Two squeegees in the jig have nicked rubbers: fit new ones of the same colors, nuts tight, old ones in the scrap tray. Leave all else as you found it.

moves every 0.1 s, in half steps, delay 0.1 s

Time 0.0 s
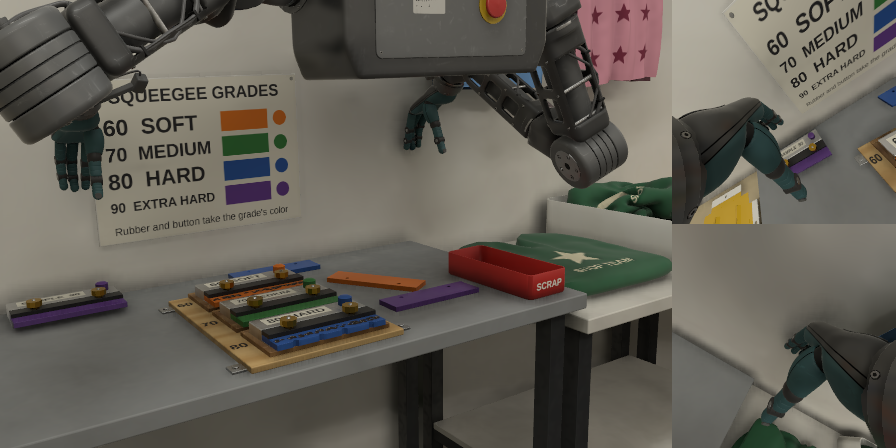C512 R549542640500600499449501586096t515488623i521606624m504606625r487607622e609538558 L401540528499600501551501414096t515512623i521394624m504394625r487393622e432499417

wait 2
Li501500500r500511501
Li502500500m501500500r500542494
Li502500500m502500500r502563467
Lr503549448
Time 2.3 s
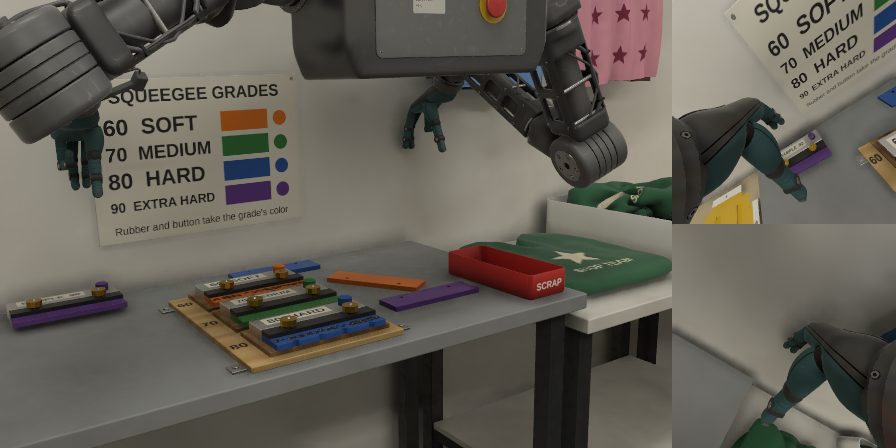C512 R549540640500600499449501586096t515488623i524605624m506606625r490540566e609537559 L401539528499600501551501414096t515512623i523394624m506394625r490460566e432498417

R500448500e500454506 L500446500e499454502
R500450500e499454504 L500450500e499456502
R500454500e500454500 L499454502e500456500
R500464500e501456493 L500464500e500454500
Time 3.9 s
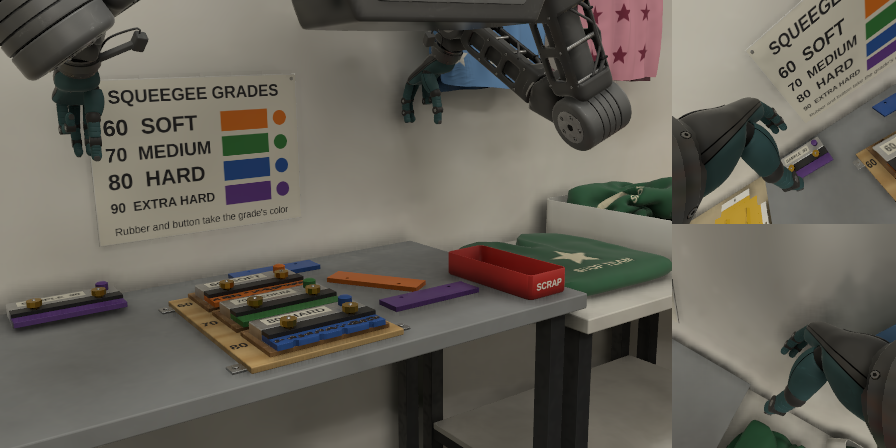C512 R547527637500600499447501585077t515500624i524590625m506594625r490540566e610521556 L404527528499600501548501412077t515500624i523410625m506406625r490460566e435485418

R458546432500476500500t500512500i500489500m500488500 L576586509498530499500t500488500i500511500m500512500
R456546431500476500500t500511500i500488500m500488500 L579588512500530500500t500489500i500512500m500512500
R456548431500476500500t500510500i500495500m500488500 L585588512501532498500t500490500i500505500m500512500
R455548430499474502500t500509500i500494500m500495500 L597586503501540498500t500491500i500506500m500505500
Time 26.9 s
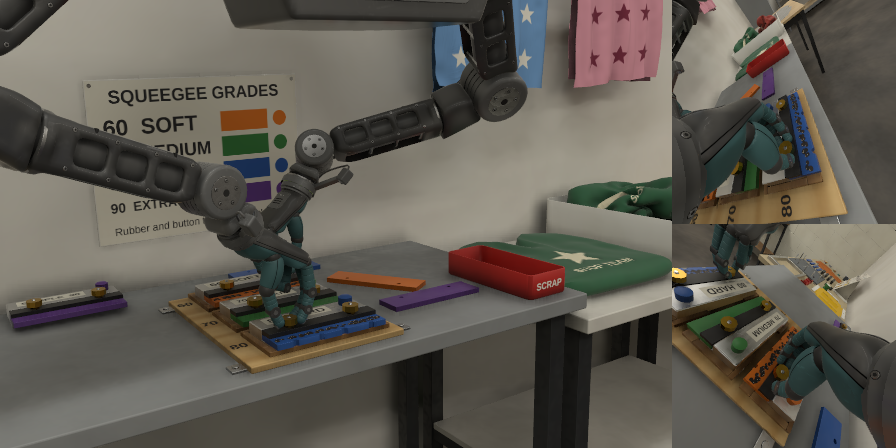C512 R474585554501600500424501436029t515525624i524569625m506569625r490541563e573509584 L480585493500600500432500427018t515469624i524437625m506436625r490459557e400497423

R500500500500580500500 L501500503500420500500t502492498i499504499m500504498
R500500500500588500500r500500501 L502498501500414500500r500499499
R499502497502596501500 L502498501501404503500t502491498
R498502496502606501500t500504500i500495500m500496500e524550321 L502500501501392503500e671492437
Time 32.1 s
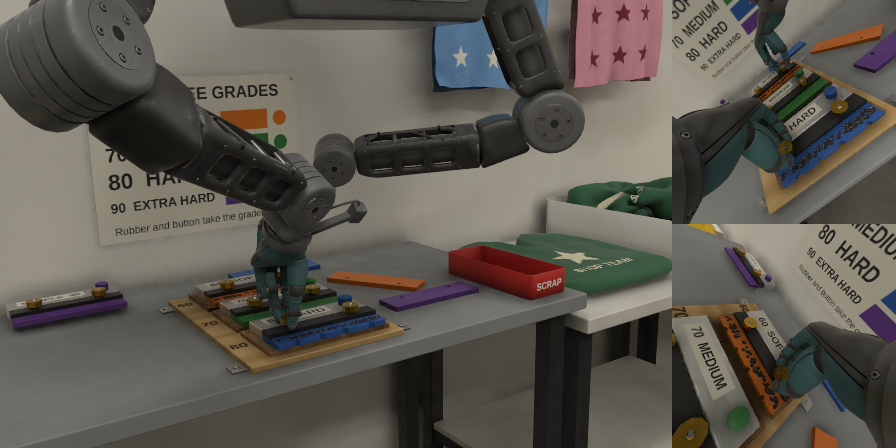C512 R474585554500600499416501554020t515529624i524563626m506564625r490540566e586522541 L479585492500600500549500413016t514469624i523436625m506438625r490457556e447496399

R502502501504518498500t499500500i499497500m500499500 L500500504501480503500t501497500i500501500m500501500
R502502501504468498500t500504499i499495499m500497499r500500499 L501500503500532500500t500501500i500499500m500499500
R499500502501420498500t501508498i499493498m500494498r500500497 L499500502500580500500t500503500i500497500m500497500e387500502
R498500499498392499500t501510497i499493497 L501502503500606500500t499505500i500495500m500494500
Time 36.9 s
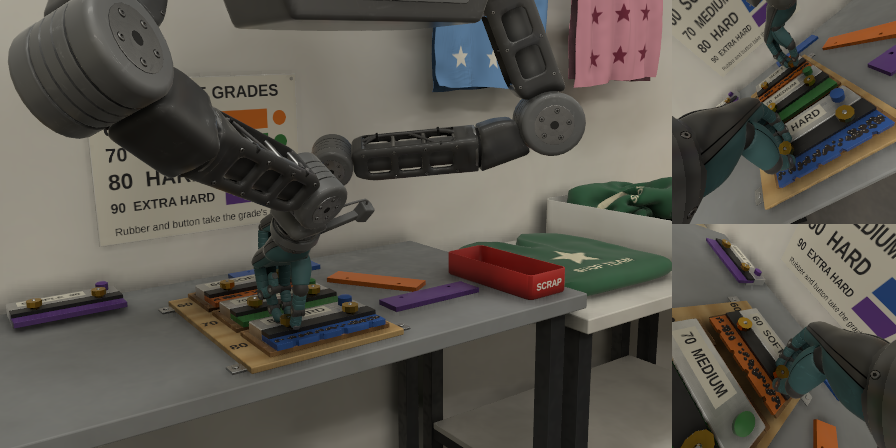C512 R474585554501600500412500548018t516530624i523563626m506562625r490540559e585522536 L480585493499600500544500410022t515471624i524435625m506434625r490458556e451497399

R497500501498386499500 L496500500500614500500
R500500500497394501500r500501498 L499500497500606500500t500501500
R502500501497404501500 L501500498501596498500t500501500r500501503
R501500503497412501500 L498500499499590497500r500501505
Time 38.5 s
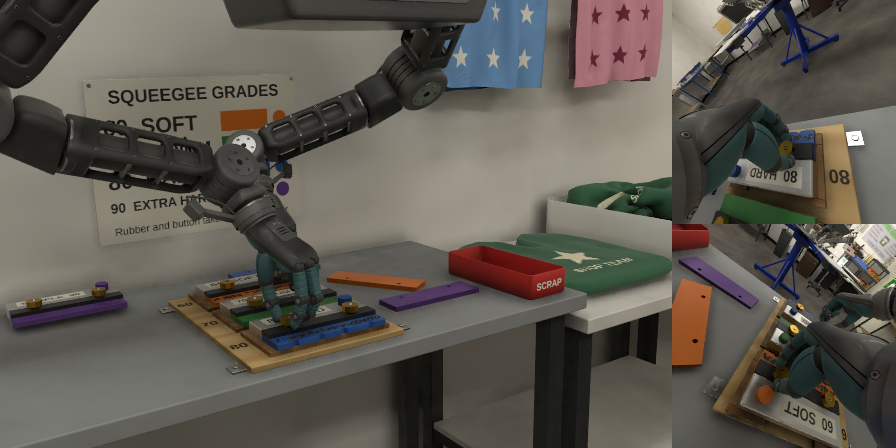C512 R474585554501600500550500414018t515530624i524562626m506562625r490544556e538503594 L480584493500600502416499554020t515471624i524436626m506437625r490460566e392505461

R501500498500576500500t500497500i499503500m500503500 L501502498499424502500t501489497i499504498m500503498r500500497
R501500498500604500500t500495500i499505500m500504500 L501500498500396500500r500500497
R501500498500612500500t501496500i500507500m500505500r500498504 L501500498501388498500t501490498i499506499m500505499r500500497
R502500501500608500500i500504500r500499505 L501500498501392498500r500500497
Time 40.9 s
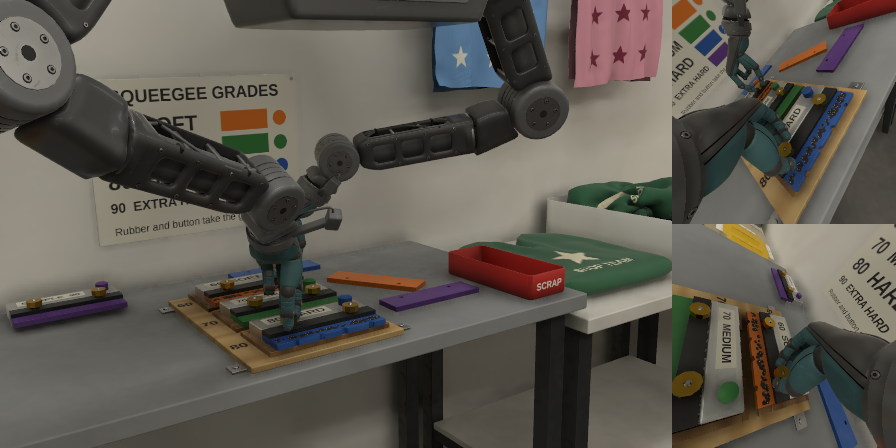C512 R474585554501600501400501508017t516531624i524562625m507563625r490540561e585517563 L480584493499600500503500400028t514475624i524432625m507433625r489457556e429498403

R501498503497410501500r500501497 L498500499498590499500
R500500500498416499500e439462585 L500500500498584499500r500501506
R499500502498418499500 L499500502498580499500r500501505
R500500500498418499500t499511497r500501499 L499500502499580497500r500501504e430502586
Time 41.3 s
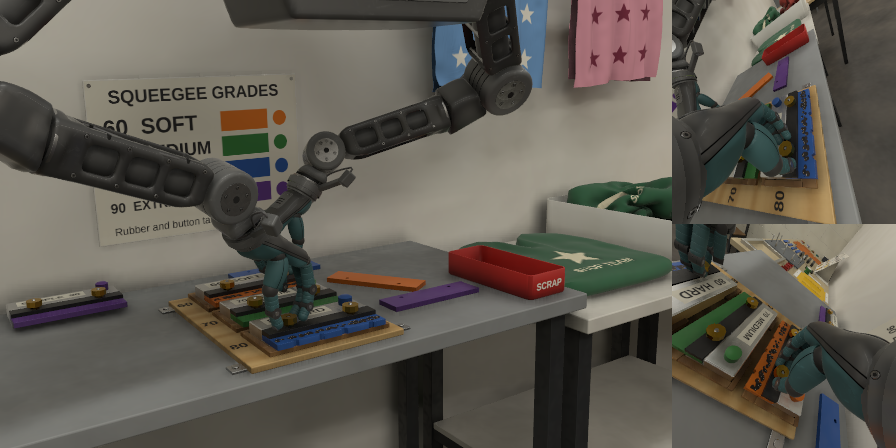C512 R474585554501600501419501442017t516531624i524562625m507563625r490541557e576507586 L480584493499600501437500422030t514476624i524431625m507431625r490459562e405497418

R500498500498418499500 L500500500498580499500
R500500500498414499500 L502500501498584499500r500500501
R500500500498410499500r500501499 L503500502498588499500r500500501
R500498500498406499500 L501500503498594499500t501495500i500505500m500505500
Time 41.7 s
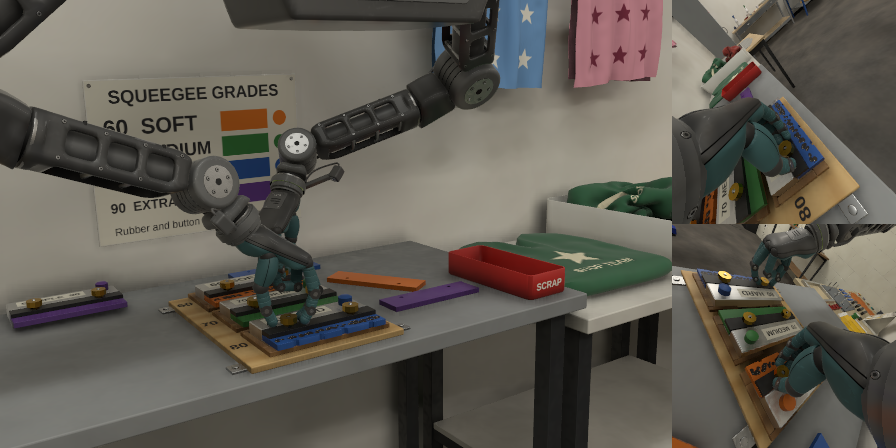C512 R474585554501600501456501410017t516531624i524562625m507563625r490542557e563504594 L480584493499600501408499461030t514476624i524431625m507431625r490460565e393498436

R500500500498396499500 L502500501498606499500
R498500499498390499500 L502500501498612499500t500495500i500505500m500505500
R498498499500404500500 L502500501498596499500t500496500i500505500m500504500
R500498500500430500500 L500500500497572501500t500501500i500501500m499500500
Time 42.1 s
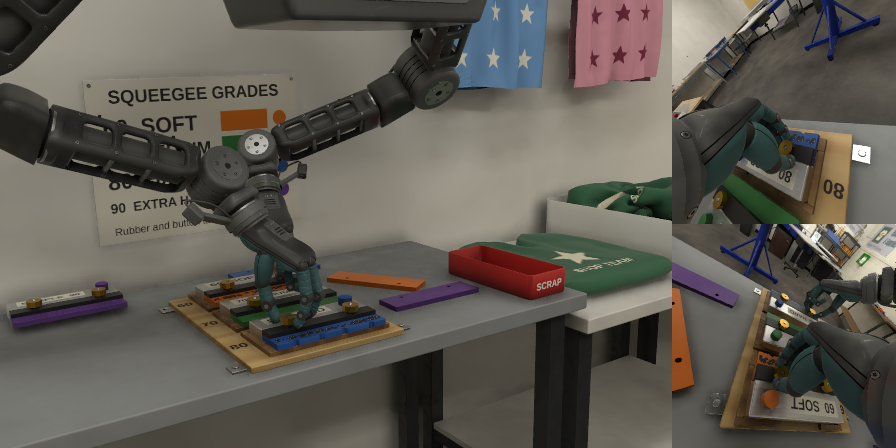C512 R474585554501600500533500406017t516531624i524561625m507563625r490543556e544503595 L480584493500600502407499538020t515471624i524435626m507436625r490460566e388500461

R500500500500462500500 L498500499497540501500t500497499i499503499m500501499r500500499
R498500499 L500500500t501493498i499503499m500502499r500500497
Lt500495499
Lt500495499r500500497
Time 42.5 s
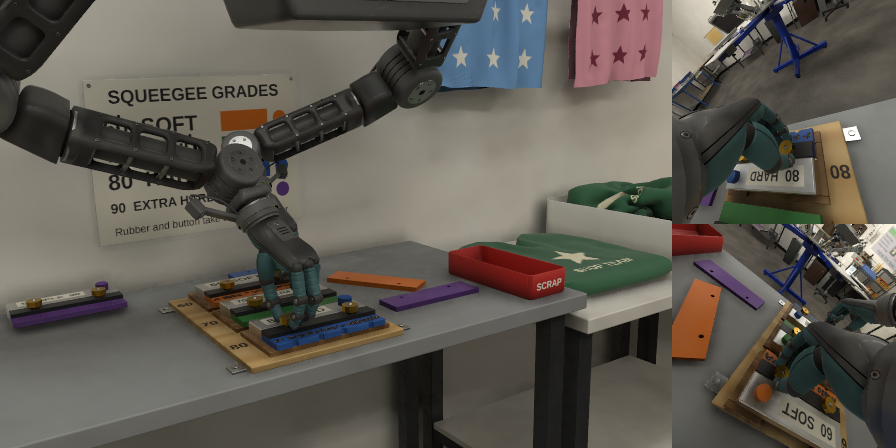C512 R474585554501600500554500416017t516531624i524561625m507563625r490543556e536502594 L480584493500600501419500559018t515469624i524436626m506437625r490459564e389501473

Lr500500497
Lt500494498r500500497
Lr500500497
R499498497 Li499504499r500499497
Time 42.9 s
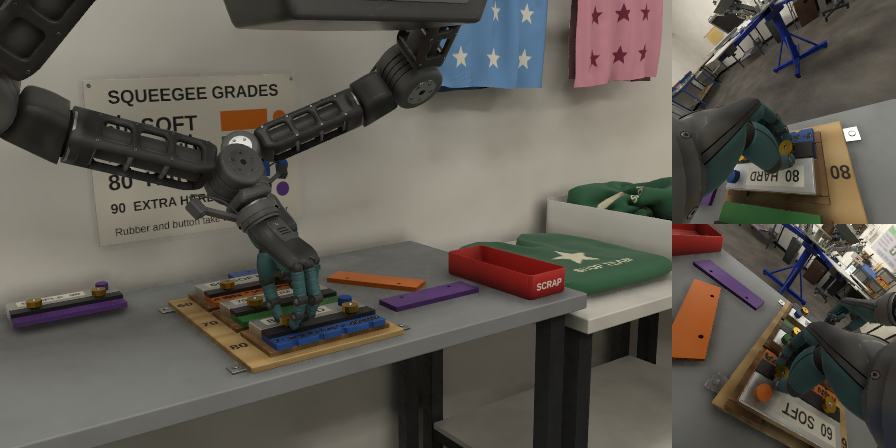C512 R474585554501600500554500416017t516531624i524561625m507563625r490543556e535502594 L480584493500600501419500559018t515469624i524436626m506437625r490459560e390502473

Lm500503499
Lr500499498
R498500499 Lr500499498
Lt500493499
Rm500495499 Lr500499499
R498498499500514500500t500505498i499497499m500498499 L500500500500486500500t500492498
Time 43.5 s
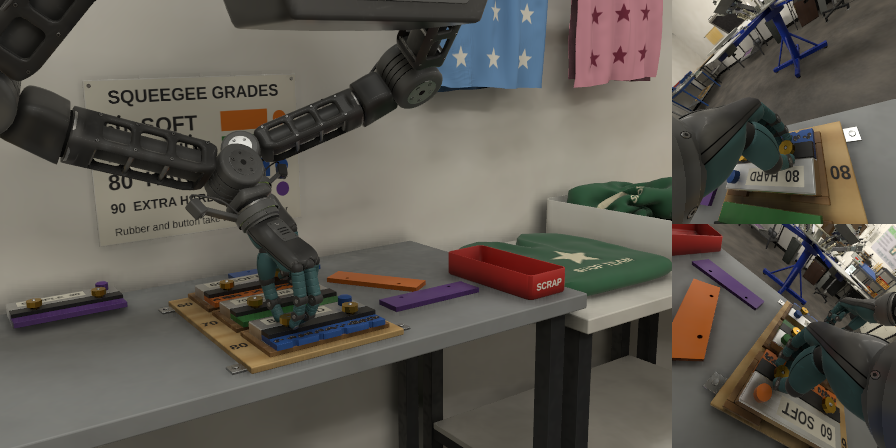C512 R474585554501600500554500416017t516531624i524562625m507563625r490543556e535502594 L480584493500600501419500559018t515470624i523436626m506437625r490458556e390502473

R498500499500536500500t500499500i500501500m500500499 L500500500500462500500
R500500500500568500500t500498500i500502500m500502500 L501500498500430500500
R500500500500598500500t500496500i500504500m500504500e589504507 L500500500502402501500t502492498m500503499
R503500499500610500500t500494500i500506500m500506500r500499503 L501500498500392500500i500505499
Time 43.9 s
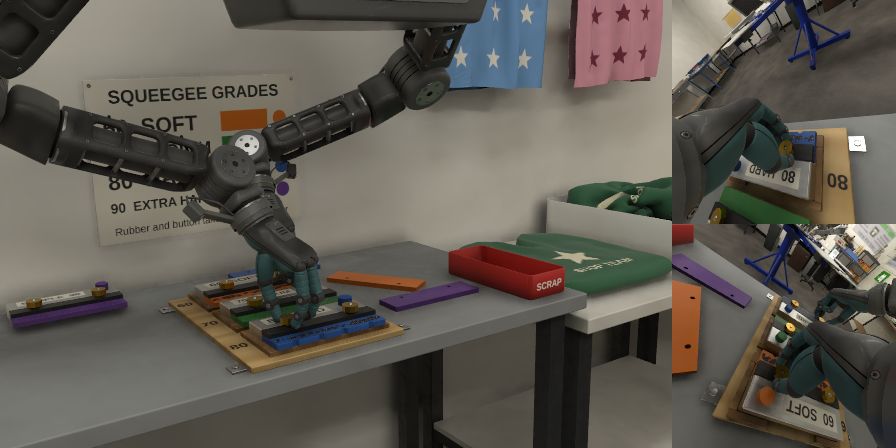C512 R474585554501600500533500406020t516529624i524564626m507565625r490543556e541503594 L480584493500600501407500537018t514469624i524436626m506437625r490457556e388501465

R503500499500604500500t500496500m500504500r500498506 L501500498500396500500i499505498m500504498
R503500499500596500500i500503500r500497507 L500500500500402500500t502490497i499506498m500505498
R502500501500590500500r500499506 L500500500502410501500
R502502501500584500500r500500504 L501500498503416499500t502489497
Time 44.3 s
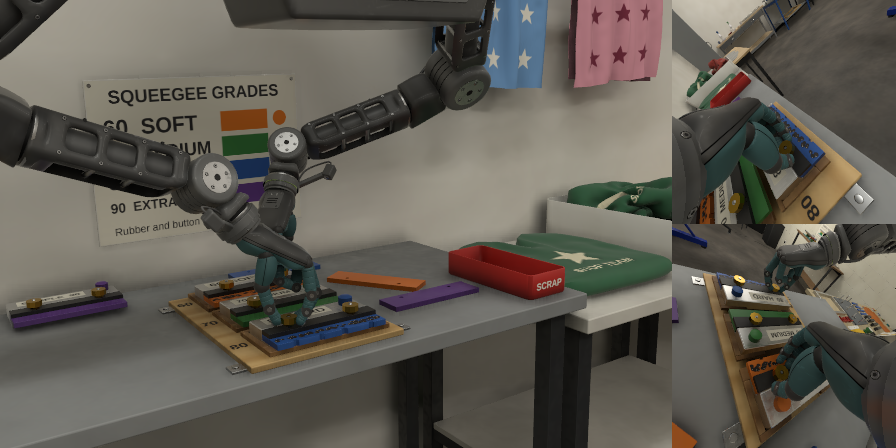C512 R474585554501600500463501407030t515524624i524570626m507570625r490541561e561504594 L480584493499600500406499467017t514469624i524437625m506437624r490457556e391498440

R502502501500580500500 L500500500502420501500
R501500498502578501500 L502500501502420501500
R502500497502578501500r500500501 L502500501502420501500
R499500497500580500500 L502500501502420501500
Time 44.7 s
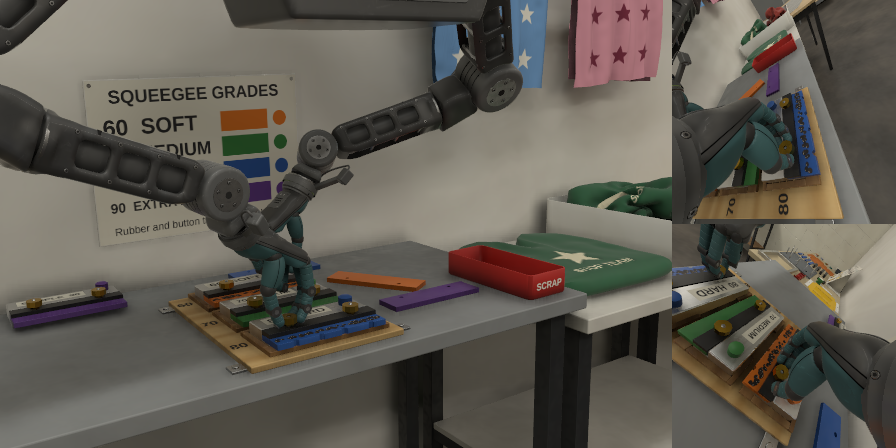C512 R474585554501600500423501437031t515524624i524570626m507570625r490540565e574506588 L480584493500600500433500426017t514469624i524437625m506438625r490457556e404497420

R500502500500588500500 L502500501501412503500e626498419
R500502500500598500500 L502500501501400503500
R502502497502608501500t500504500i500494500m500495500 L502500501501390503500t504489497e671494437
R503502499503618499500 L502500501499382502500e672498463
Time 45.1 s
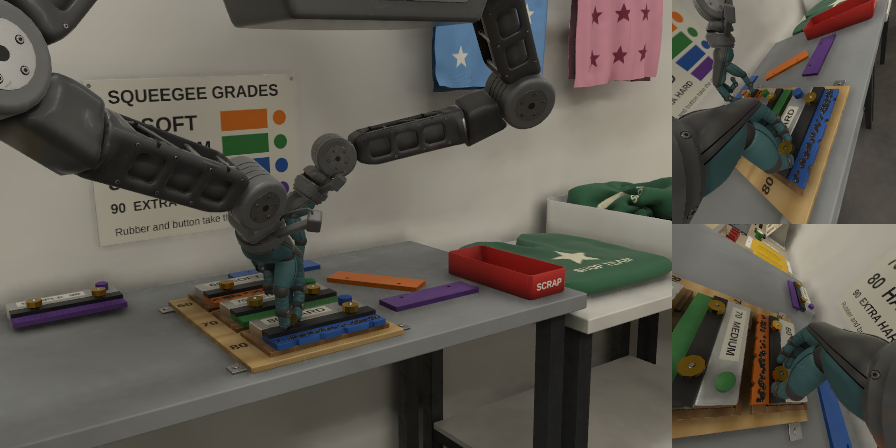C512 R473585554501600499400501498031t515524624i524570626m507570625r490540566e584514570 L480585493500600500493500400017t514469624i524437625m506438625r490457556e427497403

R503502502503610499500t500504500i499494500m500495500 L501500503501390503500e638508492
R502500501503590499500t499504500i499496500m500495500 L501498503501410503500
R501500503 L500498504501454503500t502494499i500503500m500502500
R500502500501494498500t500501499m499499499 L501500503500506500500t499500500i500501500m500501500
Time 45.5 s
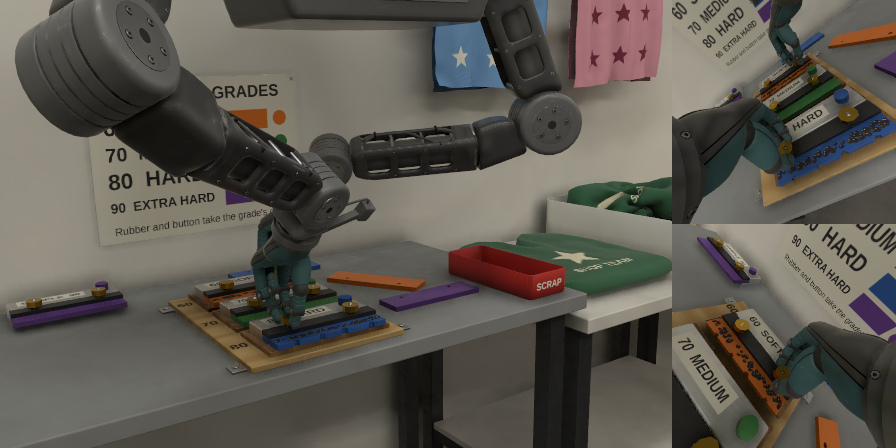C512 R474585553500600499424500565020t515528624i524563626m507564625r490540566e583523538 L479585492500600500561501421017t514469624i524437625m506438625r490457556e455497399

R499502502501442498500t502505498i500496498m499497498r500500498 L500500504500558500500t500502500i500498500m500498500
R499502502501404498500t502510497i499494498m499496498r500500497 L501500503500594500500t500504500i500496500m500496500e365502507
R500500500500388500500t501511498i499494498r500500497 L499500502500612500500t500503500i500495500m500496500
R500498500498386499500t500510498i499493498m500497499r500500497 L497502501500614500500
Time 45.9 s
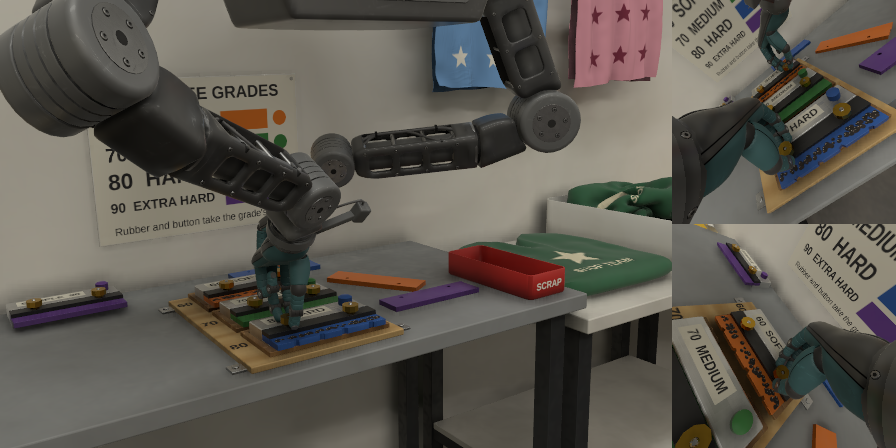C512 R474585553501600500409501541018t516529624i524563625m506562625r490541564e585521549 L480584493499600500536500407022t514472624i524435625m506435625r490457556e444497400

R500498500498392499500r500500497 L497500501500606500500t500502500m500498500r500501503
R501500503497402498500r500500497 L498500499500596500500m500498500r500501505
R499500502496412500500r500500497 L498500499498588499500t501501500i500499500r500502506
R500500500497416501500 L498502499498584499500t501501500r500501505
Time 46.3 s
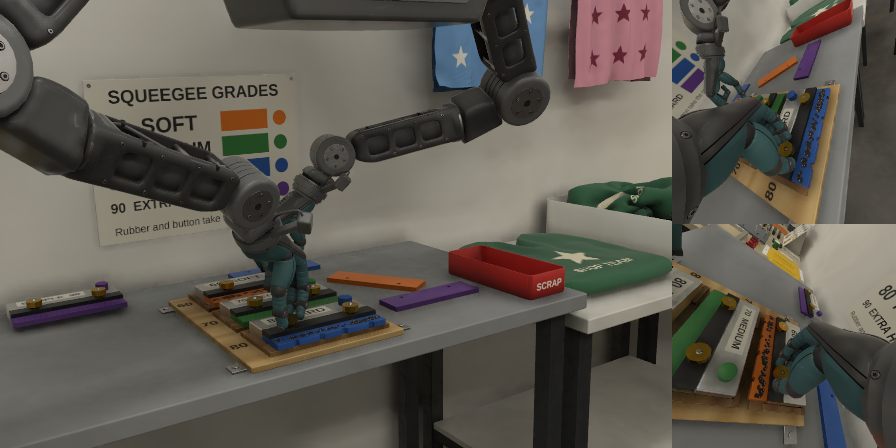C512 R474585554501600501403501476017t516530624i524563625m506562625r490541561e580510580 L480584493499600501472500404028t514475624i524432625m506432625r490458558e415497410

R500498500498418499500r500501497 L497502501498582499500r500501505e420502583
R500498500498416499500 L499502502498582499500e438504579
R500500500498414499500 L502500501499584497500
R500500500498410499500t499509497r500501499 L503500502499588497500
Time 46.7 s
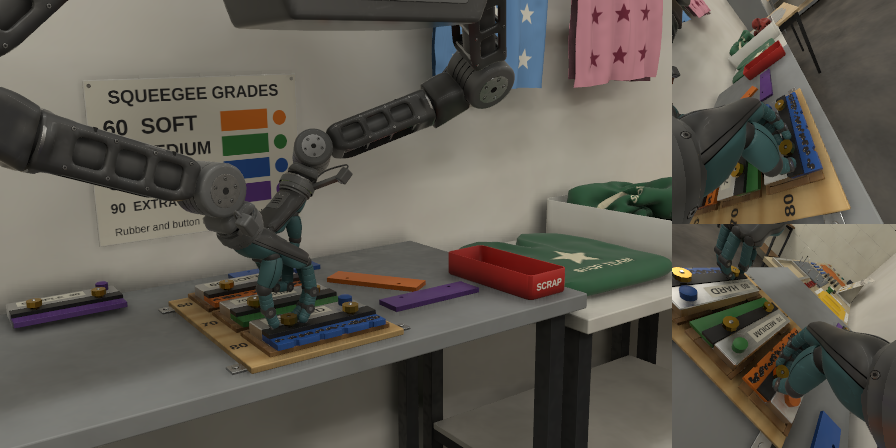C512 R474585554501600501436501423017t516530624i524563625m506562625r490541557e567503593 L479584493498600501420499440029t515475624i524431625m506431625r490460565e399498426

R500498500498408499500 L500500500498594499500i499501500m500501500
R500498500498398499500 L502500501497604501500t500496500i499505500m500505500e473520622
R498500499498388499500 L502500501497614501500i500505500
R498498499500394500500t500508498r500501500 L502500501498606499500t500496500i500505500m500505500
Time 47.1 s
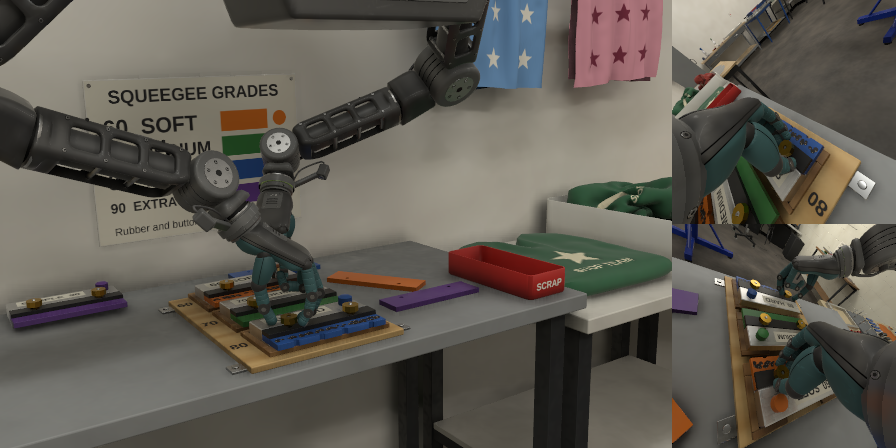C512 R474585554501600500495500400017t515530624i524562625m506562625r490542556e551502596 L480584493499600502400499500027t515475624i523432625m506433625r490460566e390500447

R498498499500416500500t500509498 L500500500498586499500t500496500i500500499m500504500
R501500498501462498500t500504499i499497499m500499500 L499500497497542501500i500499500m501500500
R500500500501512498500t500500499i500501500m500501500r500499500 L500500500497490501500t500501500i500501500m500501500
R501500498500562500500t500498500i500502500m500502500 L499500497498438499500t500497499i500504500m500503499
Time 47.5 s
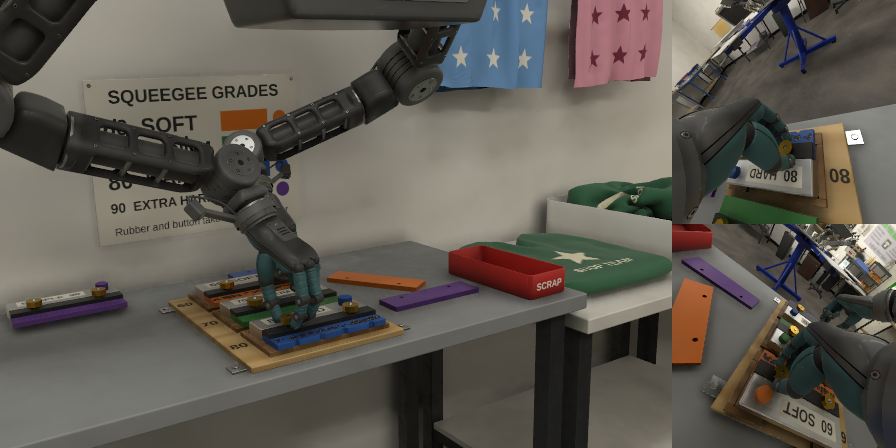C512 R474585554501600500549499413018t515529624i524562625m506562625r490543556e536501595 L480584493500600501416499554020t515470624i524434625m506436626r490460566e391504465

R501500498500598500500t500496500i500504500m500504500 L501500498500402500500t501492498i499506499m499506498r500500497
R501500498500612500500i500504500m500504500e606504506 L501500498500388500500t501489497i499506498m499506497
R500500500500608500500i500505500m500504500r500500501 L500500500500392500500m500507497r500500497
R499500502502600501500r500499505 L499498502503400499500r500500497
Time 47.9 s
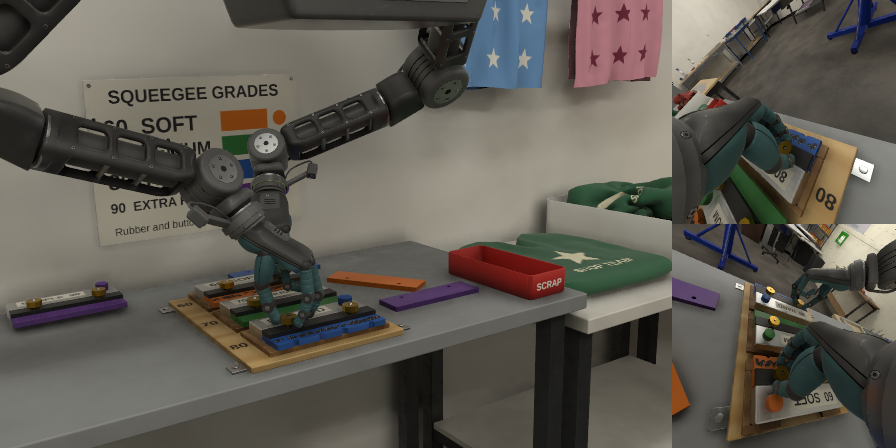C512 R474585554502600500496500400026t515526624i524566625m506566625r490542556e551503596 L480584493499600500400499500017t515470624i524438625m506437625r490460563e390500448

R502500501502592501500r500499505 L500498500502410501500m500507498
R501500498499584502500t500499501m500501501r500499506 L500498500502416501500t500492498i499504499m499506498r500500497
R499498502499580502500t500503501i500495500m500496501r500499506 L499498502502420501500r500499497e565494408
R501500498500580500500 L500500500502418501500t501491498e567496419
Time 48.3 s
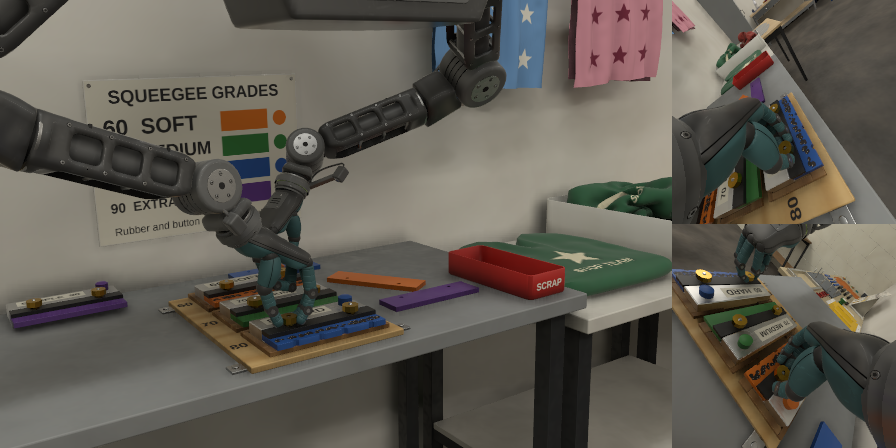C512 R474585554502600500436501423030t515525624i524570625m506569625r490541562e567503594 L480584493499600500420499441017t515470624i524438625m506437625r490459560e398498426

R501500498502584501500t500505500i500494500m500494500 L501500503502416501500t501492498m500506498r500499498
R498500499502582501500t500505500i500495500m500496500 L501498503502418501500t501493498i500503499r500499498
R501500498502574501500t501503499i500499499m500498499 L500498500502426501500t500493498m500504498
R499500502500562500500t501506498i499498499m500496498r500500499 L500500500502438501500t500491498r499499499
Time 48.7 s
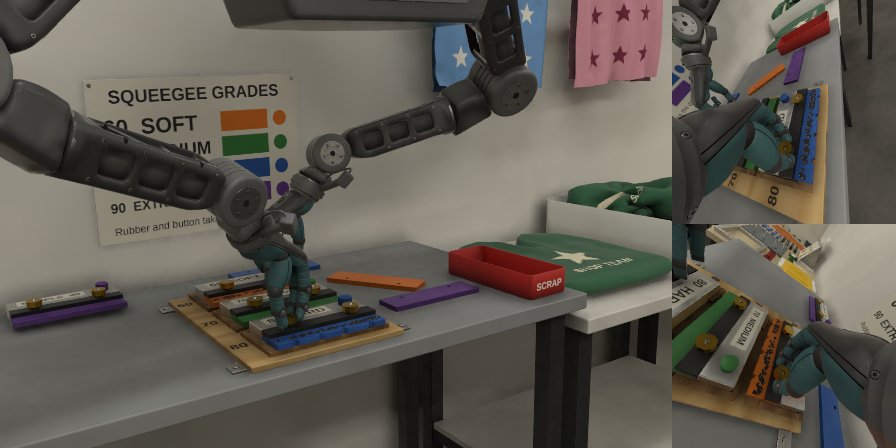C512 R474585554501600500405501469020t514529625i524563626m506564626r490540566e579508583 L480584493500600500464500407018t515470624i524438625m506437625r490458557e414497410

R501502503500538500500t501510497i499496499m500494497r500500497 L500500500502464501500t501490498m500506498e552498475
Rm500493497 L499498502500486500500t501493499i499502500m500505499
Rt501509498i500495499m500492497r500500497 Lt502493498i499503500m500506498
R499500502t501508498i500497499m500493498r500500497 L501500503t501493498m500505498
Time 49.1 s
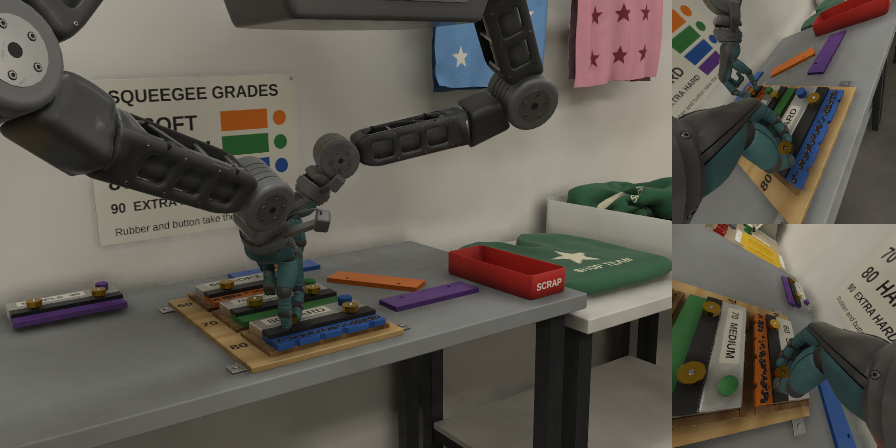C512 R474585553501600499400501497017t515531624i523562625m506564625r490540563e583513573 L479584493499600501492501400018t515470624i524437625m506437626r489457556e426497404

Rt500506499i500498499m500494498
R500500500502486501500r500500497 L500500500500514500500t500496499i500501499m500502499
R500500500500462500500 L500500500500538500500t500499500i500499500m500499500
R499500502500440500500r500501497 L499500502500560500500t500502500i500497500m500497500
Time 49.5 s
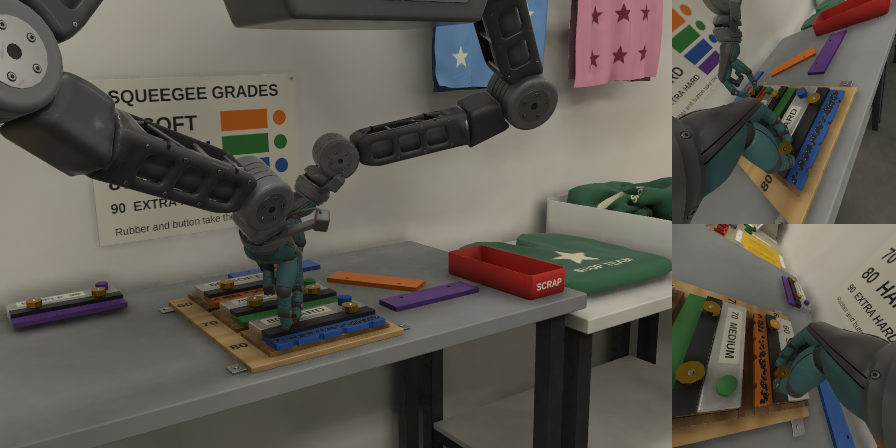C512 R474585553501600500400501494017t515530624i524561625m507563626r490540560e583513574 L480584493500600500490500401018t515470624i524438625m506437625r489457556e425497404

R499500502500428500500 L499500502500574500500t500504500i500495500m500496500
R499500502500422500500t499508498e444458578 L497500501500580500500t499505500i500494500m500494500r500501503
R499500502498418499500t499510497i499497499r500501499 L497500501500580500500t500505500m500496500r501502506e417502576
R500500500498418499500m499494498 L498500499500580500500t500502500r501502507e435502573
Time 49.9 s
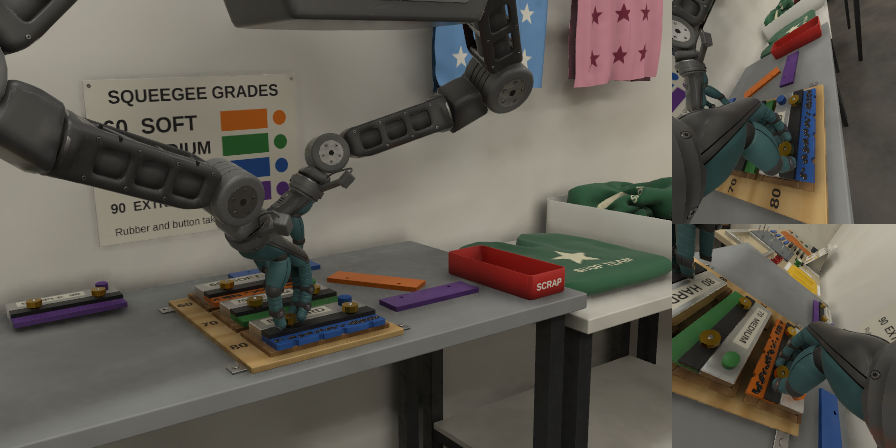C512 R474585554501600501413501450017t516530624i524561625m506563625r490541557e575505589 L480584493499600501446500416027t515475624i524433625m506432625r489457557e407497416

R500500500498420499500t499510497r500501499 L501498498499580497500r500501505
R498500499498416499500r500501499 L499500502498584499500t500499500r500501504
R497500501498408499500t498509497m500494497 L499500502498592499500e451512608
R498500499498402499500 L500500500498598499500t500495500i500505500m500505500r500500502
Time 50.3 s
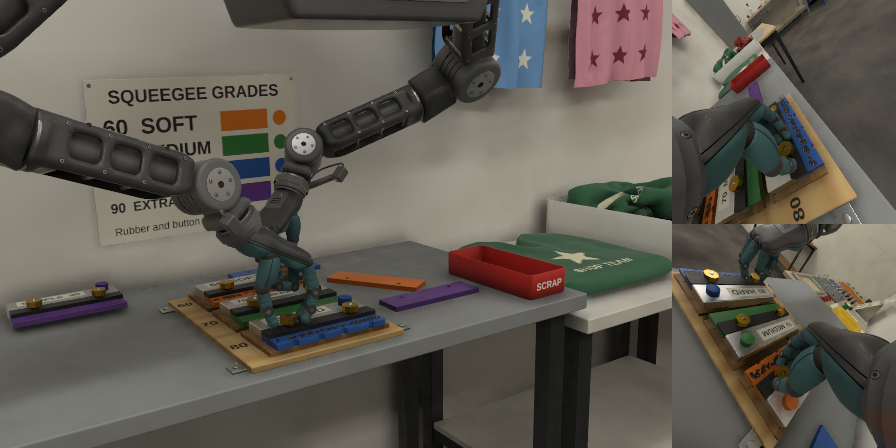C512 R474585554501600501453501412017t516531624i523562625m505563626r490543556e561500597 L480584493499600501410500457031t515477624i524431625m506430625r490460564e395498432

R498500499498392499500 L501500498498608499500t500495500
R497498498498386499500 L500500500498614499500t500495500i500505500m500506500
R497498498498400499500 L500498500498600499500t500495500i500505500m500505500
R498498496500430500500t498507498i500497499m500496498 L500498500498572499500t500498500i500501500m500501500
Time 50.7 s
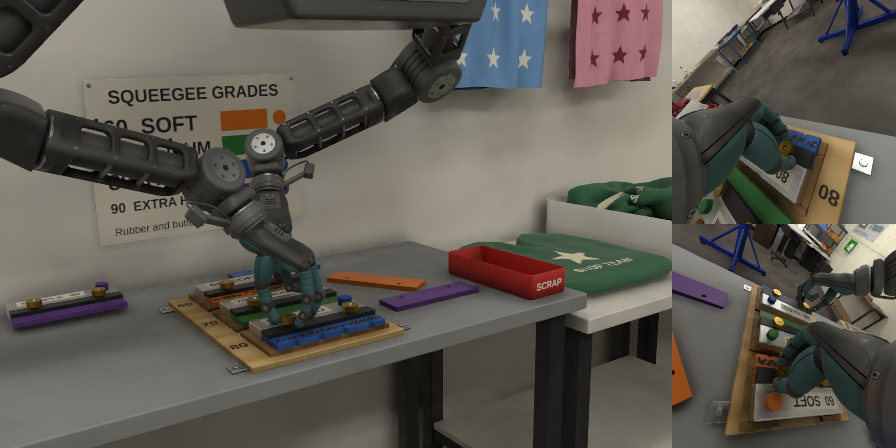C512 R474585554501600500523500403017t516530624i523562625m506562625r490543556e543500597 L480584493499600502404499527021t515472624i524435625m506436626r490460566e390502455

R499498497500482500500t499502500i500499500m500498500 L501500498497520501500t500497499i499502499m500502499r500500499
R499500497500532500500t500499500i500501500m500501500 L500500500497468501500t500492497i499504498m500503498r500500497
R499500497500578500500t500497500i500503500m500503500 L499500497500420500500t501490497i499507498m500505498
R499500497500604500500t500496500i500505500m500504499e596506507 L499500497500394500500r500500497
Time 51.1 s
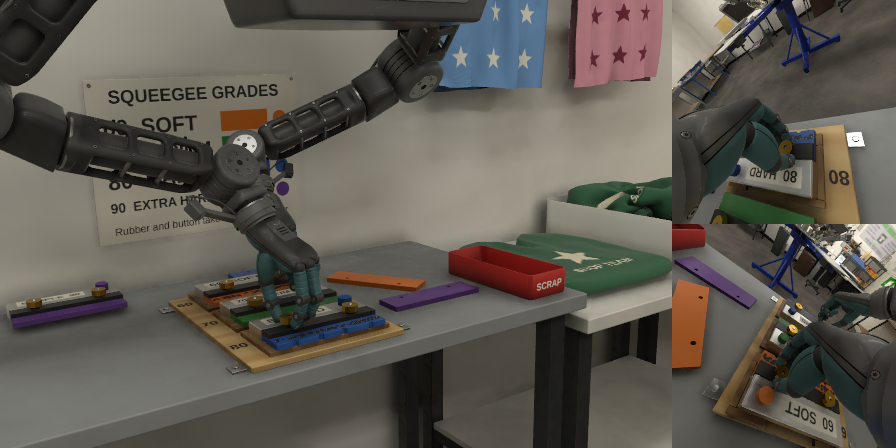C512 R474585554501600500541500409019t516529624i524562625m506564626r490543556e538500596 L480584493500600501411499545018t514470624i523436625m506438625r490460565e391504462

R501500498500610500500 L499500497500388500500r500500497
R502500501500606500500m500503500r500500501 L501498498500394500500t503490497
R500500500500596500500t500499500i500501500r500499504 L500498500503404499500r500500497
R501502498500588500500t500499500i500502500r500498506 L501498498503412499500
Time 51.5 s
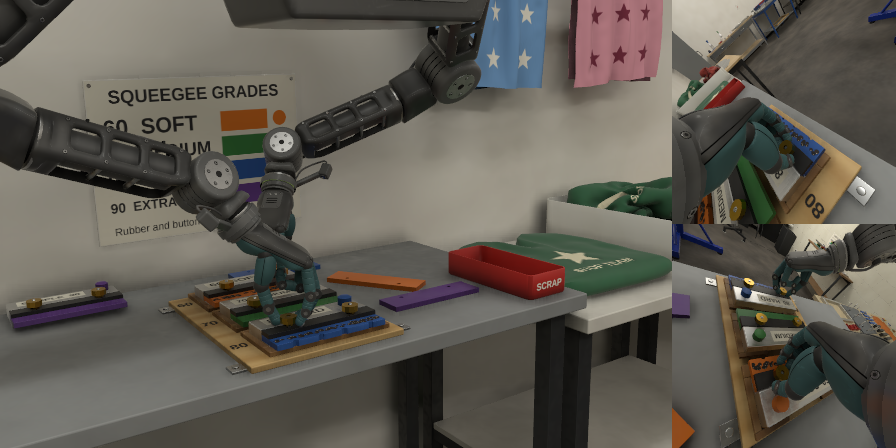C512 R474585554501600500471501404027t516526624i524567625m506568625r490543556e557501597 L480584493499600500403499475017t514469624i524437625m506438625r490460561e392499439

R501502498501582503500r500498507 L500498500502418501500r500499497
R501500498501580503500r500499505 L501500498502418501500e560496419
R501500498500580500500t500499500r500499504 L502498501502416501500
R498500499500584500500m501501500 L502498501502414501500r500499498e585500425
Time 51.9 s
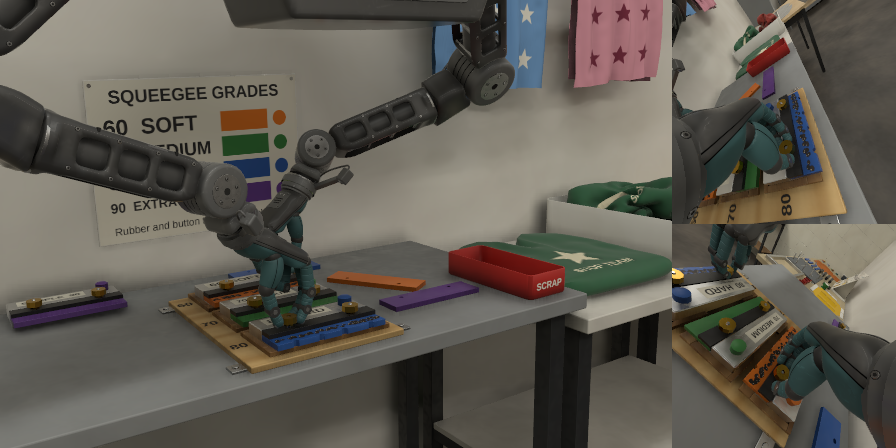C512 R474585554501600500422501437029t515525624i524569625m506569625r490541564e571503593 L480585493499600500433499426017t514469624i524437625m506438625r490459558e403497420

R501500498500590500500r500500501 L504498500500410500500
R501502498500598500500 L503498502502402501500
R500502500503606499500t500504500i500496500m500495500 L502498501502392501500e655498432
R503502499503614499500m500495500 L502498501502384501500
